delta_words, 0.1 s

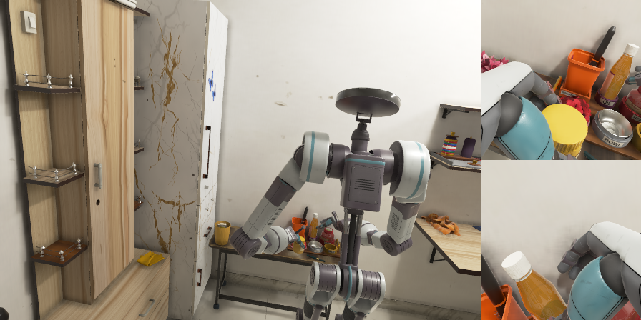R 664 969 2021, -66 59 47, 57 -2 82, 73, tips 21 11 153, 29 105 155, 6 104 154. L 463 988 1784, 64 71 30, 38 5 -92, 60, tips 21 -15 153, 30 -93 155, 6 -98 155. Base. Camera 1629, 2 26 97, 100 -8 0

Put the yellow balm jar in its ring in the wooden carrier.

R right 22 up 3 near 48 tipleft 1t500500500i500500500m500500500 L right 25 up 7 away 10 close 15t501480497i500510498m500509499 B500500500
